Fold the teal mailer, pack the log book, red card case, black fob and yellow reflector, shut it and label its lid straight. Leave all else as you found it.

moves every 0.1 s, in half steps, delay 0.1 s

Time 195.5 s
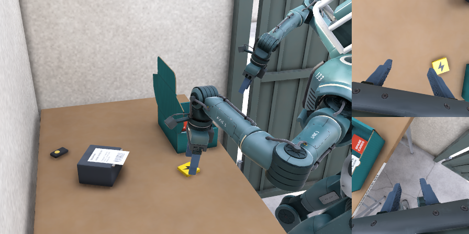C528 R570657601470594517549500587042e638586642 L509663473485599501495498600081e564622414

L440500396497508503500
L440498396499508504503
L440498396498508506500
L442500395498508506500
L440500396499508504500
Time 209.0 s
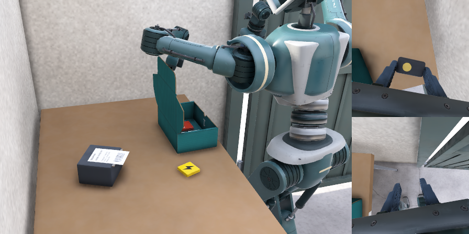C528 R579638656482594529585500552042e659567659 L492663636477597505518500598057e483596564

B488492521
B480486536
B473480549
B467475560
B463472568
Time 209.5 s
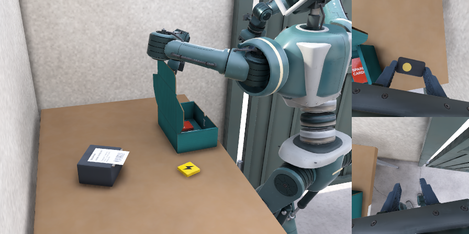C528 R577638648479594527578500562042e656567660 L494664617476597502506500600057e496596540

B461471572
B461470574
B463472570
B466474564
B470478555
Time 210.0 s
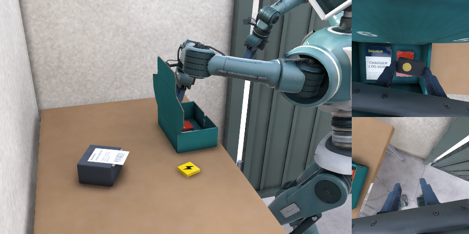C528 R578638628473594520559500581042e650567661 L505663577476597496480499598057e526596504

B476483544
B484489530
L497502500498498499500 B492494515
hold
hold
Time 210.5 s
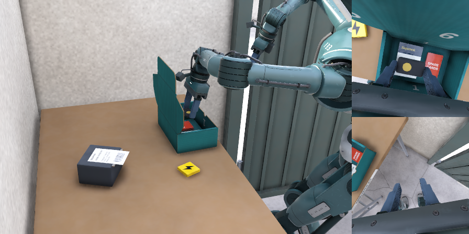C528 R579638620470594517549500587042e648567661 L514663560478597492467500595057e540596493

hold
hold
hold
hold
L498520499
